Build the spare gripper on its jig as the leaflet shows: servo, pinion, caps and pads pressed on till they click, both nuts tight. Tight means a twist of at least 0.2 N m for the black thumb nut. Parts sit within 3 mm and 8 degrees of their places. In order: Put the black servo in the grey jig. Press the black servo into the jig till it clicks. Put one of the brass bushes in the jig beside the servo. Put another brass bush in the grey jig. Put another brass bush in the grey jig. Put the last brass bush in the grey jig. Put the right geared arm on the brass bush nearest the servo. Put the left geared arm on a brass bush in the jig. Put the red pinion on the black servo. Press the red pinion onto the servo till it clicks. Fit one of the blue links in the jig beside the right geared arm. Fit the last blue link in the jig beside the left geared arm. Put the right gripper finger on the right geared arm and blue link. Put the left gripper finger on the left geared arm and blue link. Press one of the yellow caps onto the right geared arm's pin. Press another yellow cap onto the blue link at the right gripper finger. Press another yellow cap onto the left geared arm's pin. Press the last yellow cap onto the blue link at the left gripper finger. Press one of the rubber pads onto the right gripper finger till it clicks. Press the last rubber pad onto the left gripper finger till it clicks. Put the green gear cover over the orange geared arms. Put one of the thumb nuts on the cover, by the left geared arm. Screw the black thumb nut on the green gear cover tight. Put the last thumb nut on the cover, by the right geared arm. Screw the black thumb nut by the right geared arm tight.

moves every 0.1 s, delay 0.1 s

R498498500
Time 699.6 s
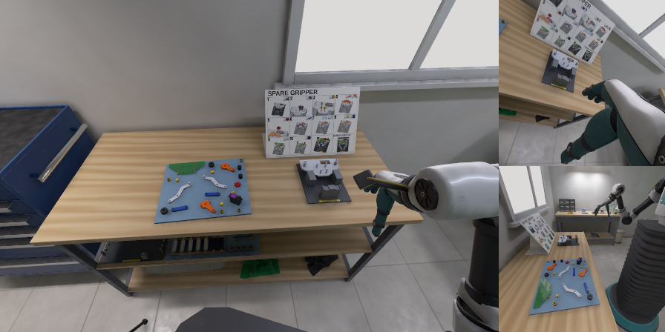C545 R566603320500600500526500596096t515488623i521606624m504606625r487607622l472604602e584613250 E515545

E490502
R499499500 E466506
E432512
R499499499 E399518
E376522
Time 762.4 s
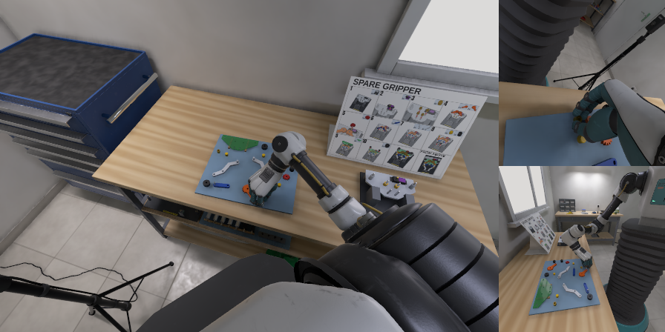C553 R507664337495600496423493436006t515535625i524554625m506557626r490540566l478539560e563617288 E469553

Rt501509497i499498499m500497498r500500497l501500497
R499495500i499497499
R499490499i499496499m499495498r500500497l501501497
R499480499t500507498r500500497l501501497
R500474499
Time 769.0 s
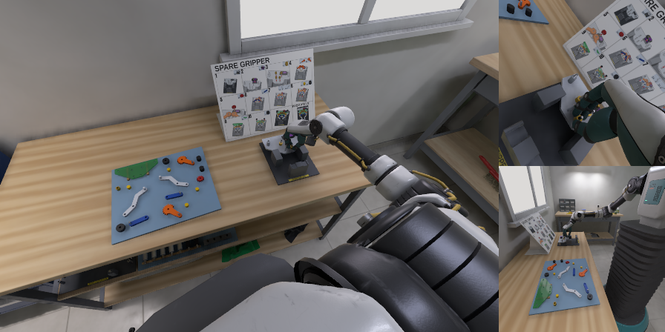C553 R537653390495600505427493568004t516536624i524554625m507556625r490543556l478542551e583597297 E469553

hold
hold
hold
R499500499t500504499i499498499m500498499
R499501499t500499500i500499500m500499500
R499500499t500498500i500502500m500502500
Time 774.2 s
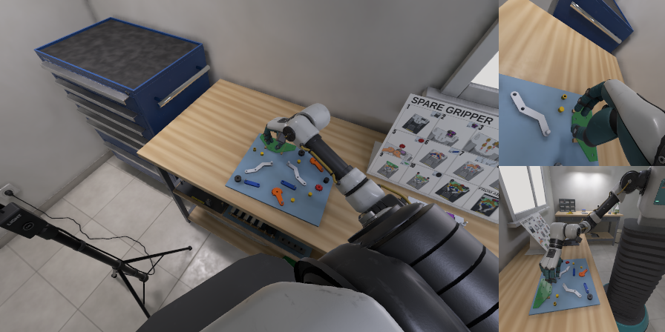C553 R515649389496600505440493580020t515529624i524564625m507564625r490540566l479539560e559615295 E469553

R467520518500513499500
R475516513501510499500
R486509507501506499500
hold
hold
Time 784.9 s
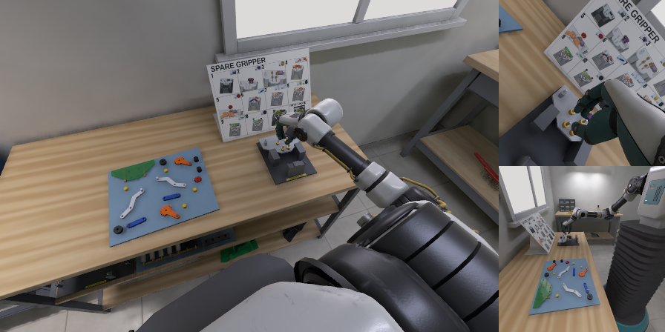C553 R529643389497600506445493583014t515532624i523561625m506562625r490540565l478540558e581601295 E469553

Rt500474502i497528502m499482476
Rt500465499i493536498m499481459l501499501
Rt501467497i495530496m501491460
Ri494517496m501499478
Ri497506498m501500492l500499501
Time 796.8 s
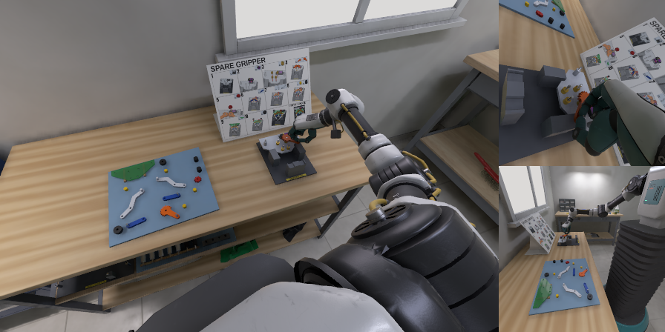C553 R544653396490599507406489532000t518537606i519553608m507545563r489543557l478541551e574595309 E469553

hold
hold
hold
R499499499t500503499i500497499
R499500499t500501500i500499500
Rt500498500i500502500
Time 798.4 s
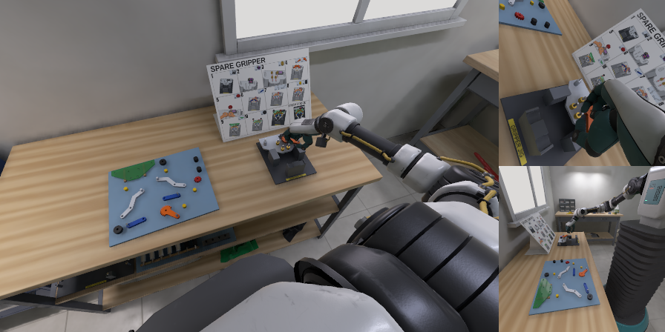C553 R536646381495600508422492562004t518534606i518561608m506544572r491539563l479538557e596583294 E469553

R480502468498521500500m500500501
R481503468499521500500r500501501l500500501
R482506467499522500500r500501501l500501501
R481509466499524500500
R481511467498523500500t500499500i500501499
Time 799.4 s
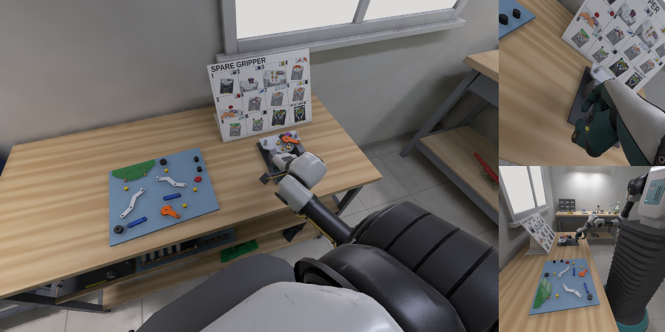C553 R521653354499600504475496597005t518533606i518562608m506544574r491540566l478539560e573618263 E469553

hold
hold
R498499499
B500500502
B498500509
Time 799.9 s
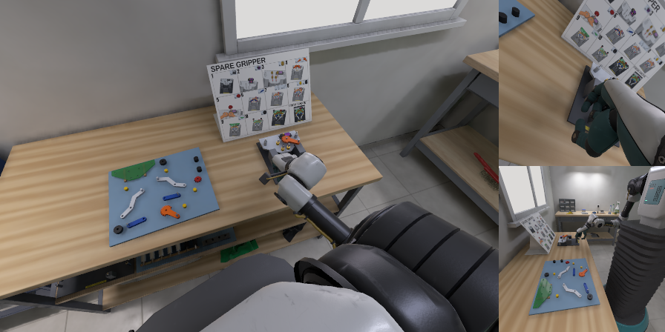C553 R521653353499600504475496597005t518533606i518562608m506544574r491540566l478539560e572618262 E469553

B496499520
B495499532
B494498544
B492498554
B490497562
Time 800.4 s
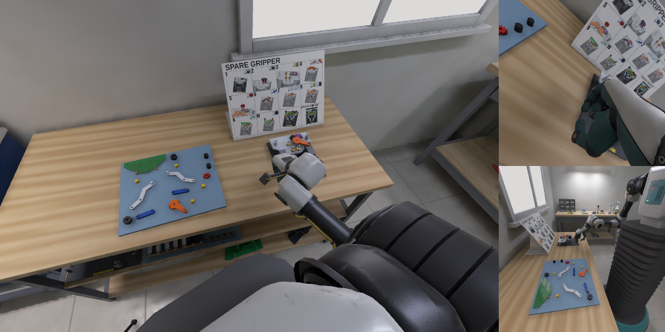C553 R521653353499600504475496597005t518533606i518562608m506544574r491540566l478539560e572618264 E469553

B489497569
B488496576
B487496579
B487496583
B487497584
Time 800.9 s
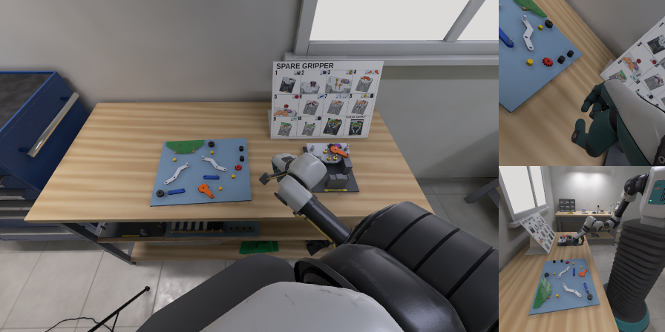C553 R521653353499600504475496597005t518533606i518562608m506544574r491540566l478539560e572618264 E469553

B487496584
B487496582
B488496578
B489497573
B490497566
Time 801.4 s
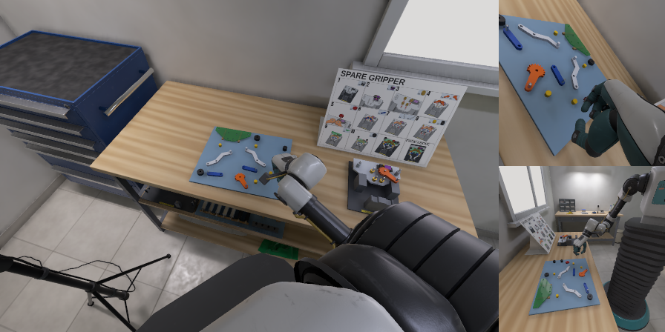C553 R521653354499600504475496597005t518533606i518562608m506544574r491540566l478539560e572618262 E469553

B491498557
B492498549
B494499538
B496499527
B497499515
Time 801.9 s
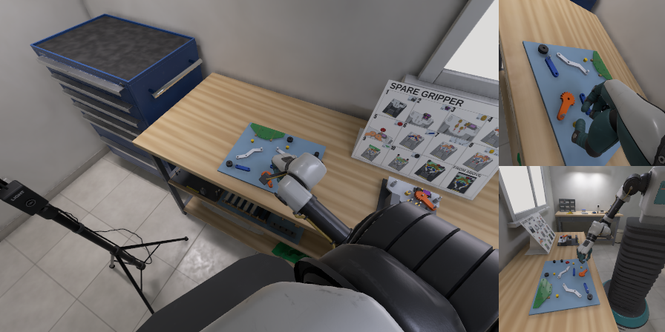C553 R521653353499600504475496597005t518533606i518562608m506544574r491540566l478539560e572618262 E469553

hold
hold
hold
hold
R498505500
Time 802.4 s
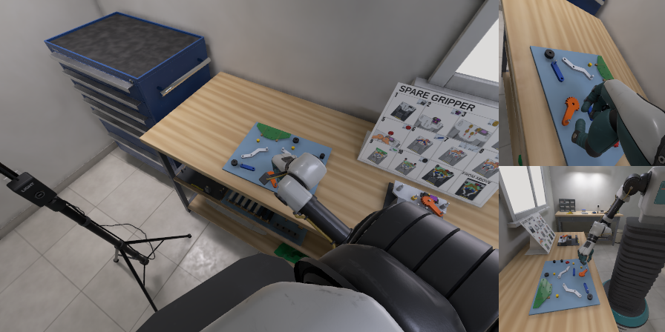C553 R521653353499600504475496597005t518533606i518562608m506544574r491540566l478539560e572618262 E469553

R497511501
R497514501
R497513501
R498508500
hold
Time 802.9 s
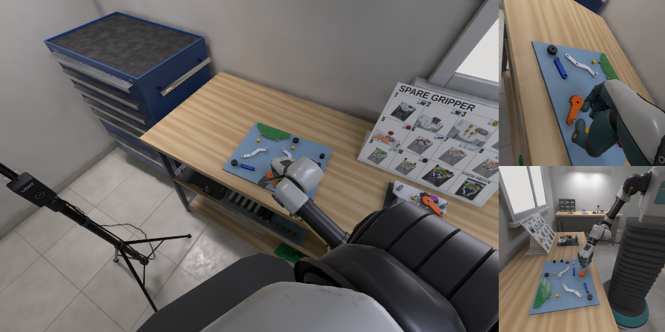C553 R520659354499600504475496597005t518533606i518562608m506544574r491540566l478539560e568621260 E469553

R499499500
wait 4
R498499501
hold
hold
hold
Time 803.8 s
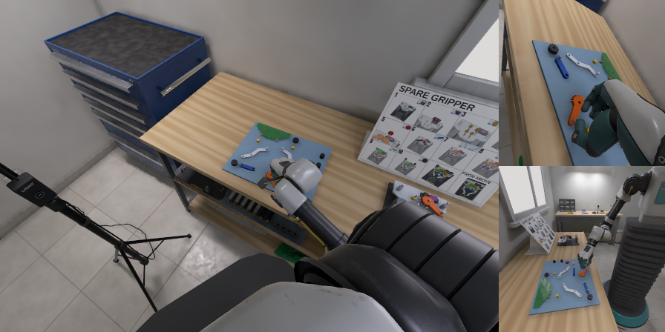C553 R520660354499600504475496597005t518533606i518562608m506544574r491540566l478539560e568621260 E469553

R499505499
R499511499
R500513499
R500510500
R499507500
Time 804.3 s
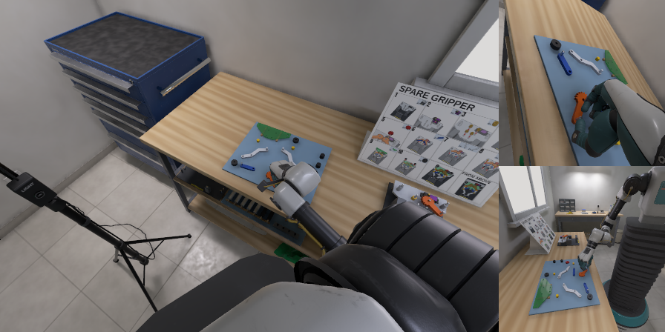C553 R520664354499600504475496597005t518533606i518562608m506544574r491540566l478539560e566622259 E469553

R499505500t500505500i501495500
R499502500
R499501500i500495500
Ri500495500
Ri500495500
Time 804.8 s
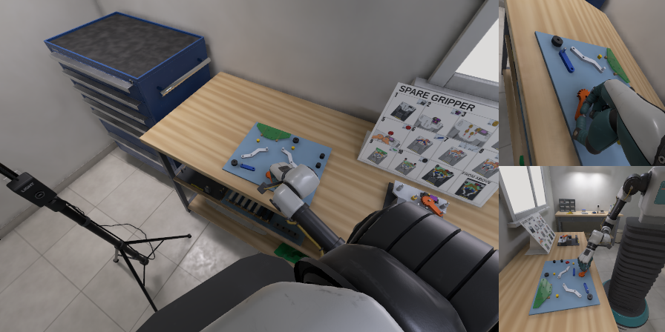C553 R520666354499600504475496597000t518537606i519557608m506544574r491540566l478539560e565622258 E469553

Rt500496500i500499500
Rt500499499i500498498m500500499r500500499l500500499
Rt501503497i501497497m500500497r500500497l501500497
Rt500506498i501495497
R499495500m500500497r500500497l501501497
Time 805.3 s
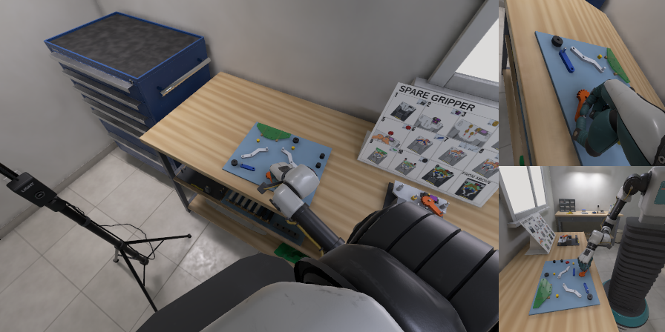C553 R520666354499600504475496597000t518536605i519554607m506544572r491540564l479539558e565622258 E469553

R499490500t500504499m500500497r499500497l501500498
R499484500i501495498m500500497l500500498
R499479499m500500497r500500497l500500498
R499477499t501504498m500500497l500500498
R499477500t501505498i501494497m500500497r500501497l500501498
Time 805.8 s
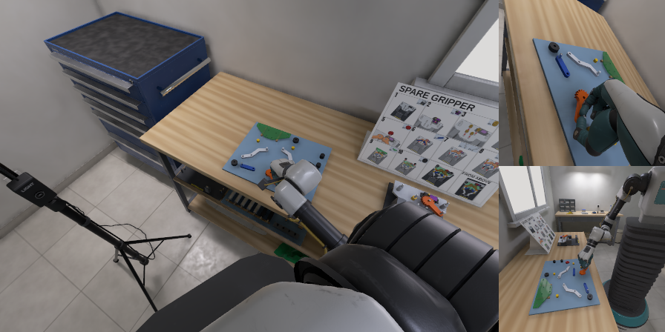C553 R520659354499600504475496597000t518537606i519554608m507544567r490540559l479540554e569620260 E469553

R498485500
Rm500501497l500501498
Rr500501498
R499499500
hold
Rr499502499l500501499 B500500497
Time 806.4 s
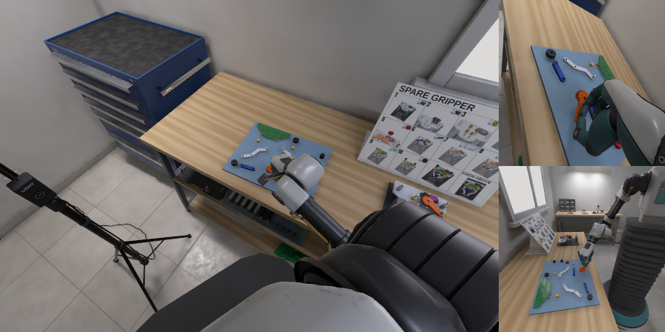C553 R520655354499600504475496597000t518537606i519553608m507545563r490541556l478541551e570620262 E469553

B500500486
B500500471
B500500455
B500500442
B500500432
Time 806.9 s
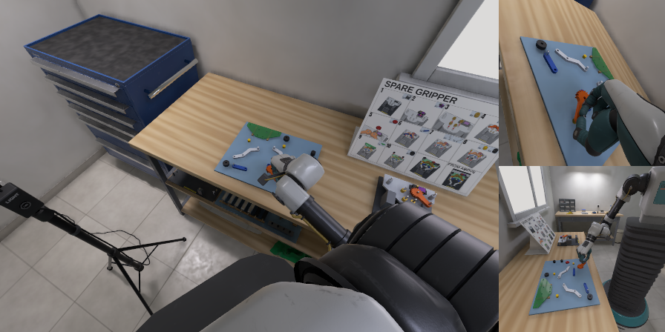C553 R520655354499600504475496597000t518537606i519553608m507545563r490543556l478542551e570620262 E469553

B500500426
B500500424
B500500426
B500500431
B500500441
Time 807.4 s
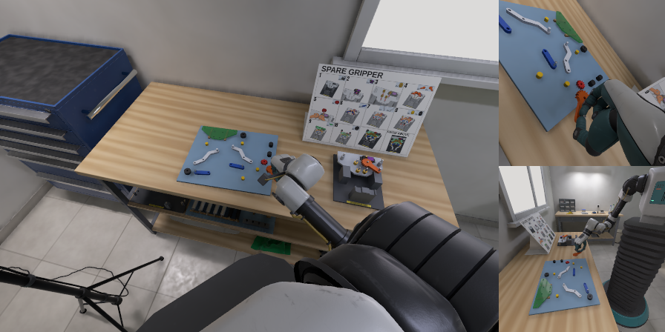C553 R520655354499600504475496597000t518537606i519553608m507545563r490543556l478542551e570620262 E469553

B500500453
B500500469
B500500484
hold
hold
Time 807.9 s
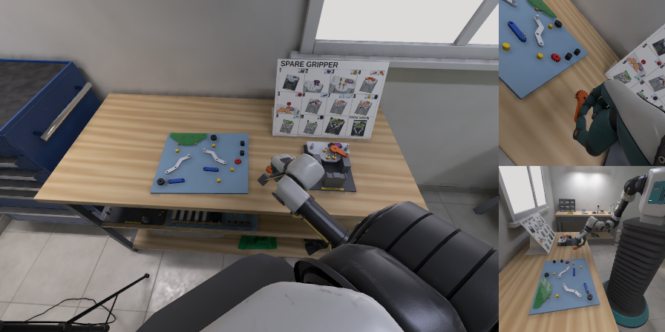C553 R520655354499600504475496597000t518537606i519553608m507545563r490543556l478542551e570620262 E469553

hold
hold
R508494506501508500500
R518488513501517499500
R529483520501526499500
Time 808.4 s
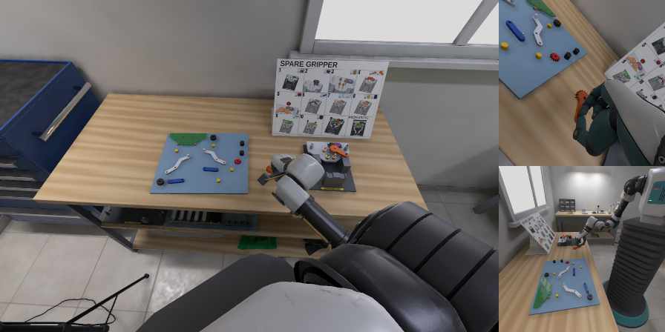C553 R521655355499600504478495597000t518537606i519553608m507545563r490543556l478542551e570619262 E469553

R534481523502532498500
R537481526502535498500
R537482526502536498500
R537485526501535497500
R537488526501535497500
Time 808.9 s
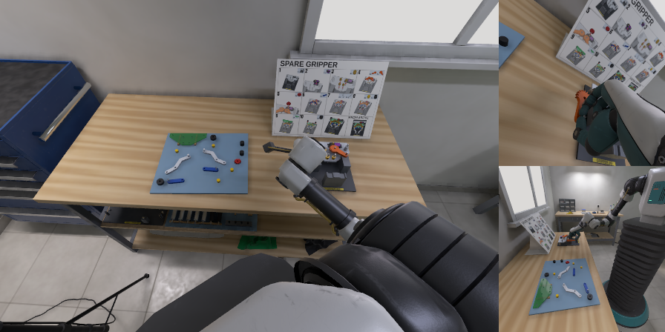C553 R540646367504600506537493593000t518537606i519553608m507545563r490543556l478542551e572616277 E469553

R537494527501535497500
R536502525500534497500
R529511520500528497500
R520515514500520497500
R509511506500510498500
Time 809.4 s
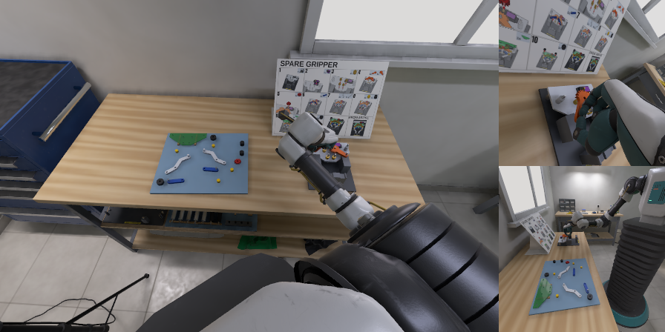C553 R557646379510599503577490563000t518537606i519553608m507545563r490543556l478542551e565615289 E469553

hold
hold
hold
hold
hold
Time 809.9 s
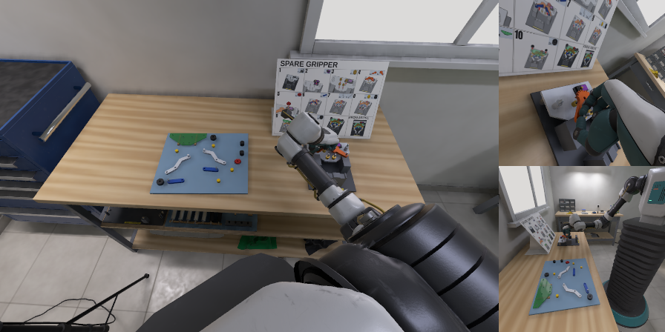C553 R560649380512599502582489556000t518537606i519553608m507545563r490543556l478542551e562616290 E469553

R500499500
R501499499
hold
R500498499
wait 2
R499499499500501500500
R498500499
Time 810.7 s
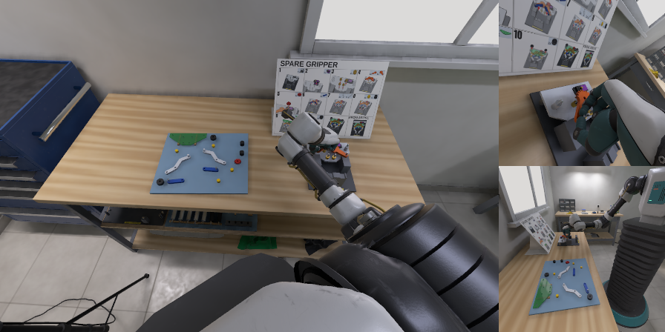C553 R560649380512599502582489556000t518537606i519553608m507545563r490543556l478542551e562616290 E469553

R498502500
R498502500
R499503499
R499503499
R500503499
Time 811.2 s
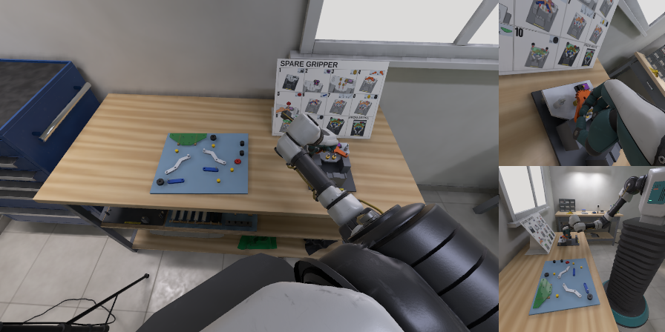C553 R560651380512599502583489555000t518537606i519553608m507545563r490543556l478542551e561617290 E469553

R500502500
R500502500
R500501500
R499501500
R499502499
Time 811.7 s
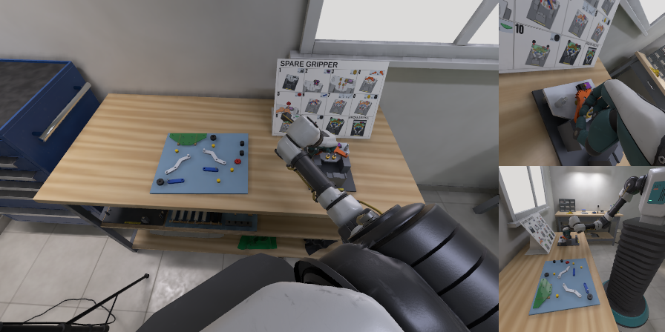C553 R560652381512599502583489555000t518537606i519553608m507545563r490543556l478542551e561617290 E469553

R499503499
hold
hold
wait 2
Rt501504498i501496497
R500499500t500501499i500499499
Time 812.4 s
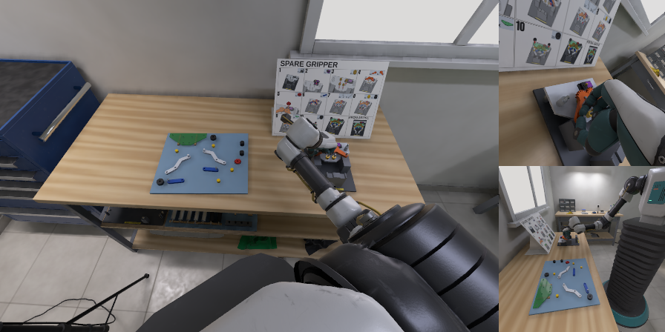C553 R560654380512599502583489555000t518537606i519553608m507545563r490543556l478542551e560617290 E469553

Rt500499500i500501500
R499497499t500496500i500503500
R499486499t500496501i500504500
R497477499500499501500t500499500i500501500
R486479499500491501500t499492500i498510500m500499504r500498504l500499503
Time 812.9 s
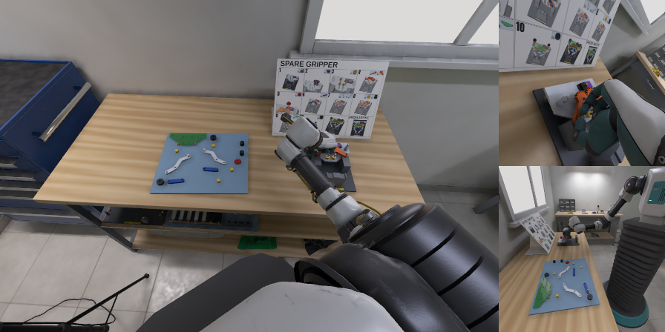C553 R560651381512599502583489555003t518533606i519557608m507545563r490543556l478542551e562616290 E469553

R471488499500481501500t499491499i498515500m500499506r500499504
R455498499499470501500t499491500m500500506r500498507l501498506
R445502500499463501500t499495501m500500506r500500504l501499503
R440506499499460502500t500497501m500500505r500500503l501498503
R439507499500459503500m500499504r500500502l501499503
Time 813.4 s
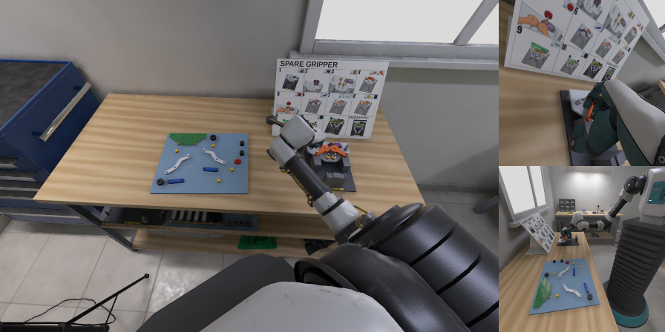C553 R544648381509599505557491582019t517524606i517571608m507544570r490541562l478540556e558620286 E469553

R440509500499459503500r500500502
R440510500499459502500r500500502
R439512501499459502500l500500501
R439514500499459502500r500499501
R440516501498460502500
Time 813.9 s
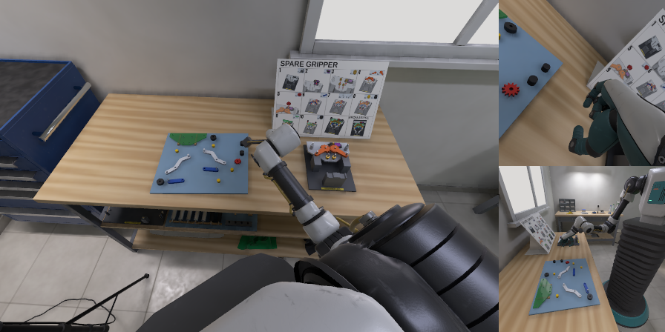C553 R514653381502600506490494599020t517522607i517572608m507543574r490541565l479539559e547624282 E469553

R442516500498461502500r500499501
R450514500499467501500
R461511500499474501500
R478506500499485501500
R491501499500494501500
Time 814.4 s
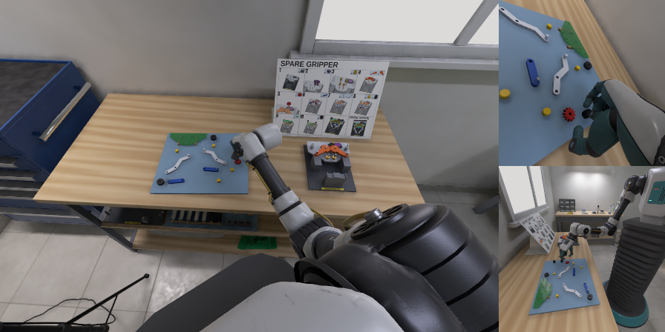C553 R488661382498600503435496576020t517522607i517572608m507543574r490540566l479539559e533623289 E469553

hold
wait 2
R500499499
hold
R501499499
hold
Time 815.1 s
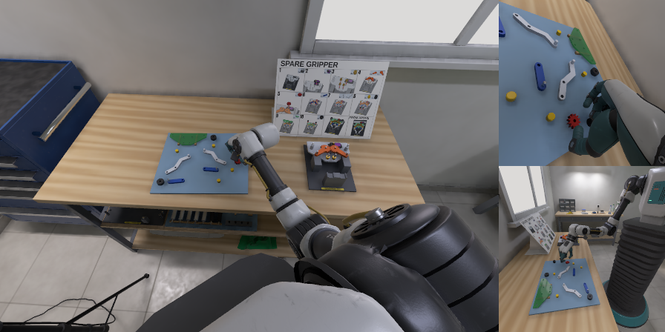C553 R486662382497600503431496573020t517522607i517572608m507543574r490540566l479539559e532623290 E469553

hold
hold
R499506498
R499512499
R499514499
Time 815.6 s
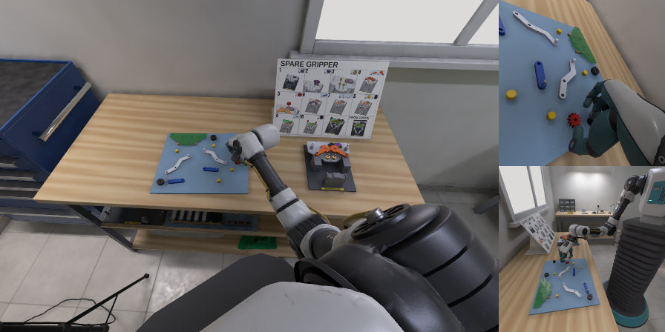C553 R486665382497600503431496573020t517522607i517572608m507543574r490540566l479539559e532623289 E469553

R500509499
R500506499
R500504499t500505500i500495500
R499502499
Ri500495500
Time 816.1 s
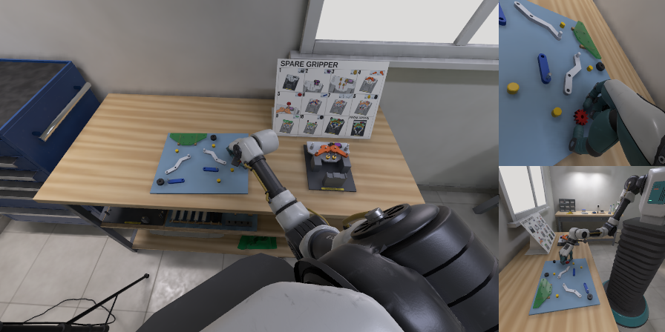C553 R486668382497600503431496573015t517525607i517568608m507543574r490540566l479539559e531623289 E469553

Ri501495500
R500499499t501502500i501495500
Rt500501500i500499500
Rt500501498i500497498r500500499
Rt500505497i501494496m500500497r500500497l501501498
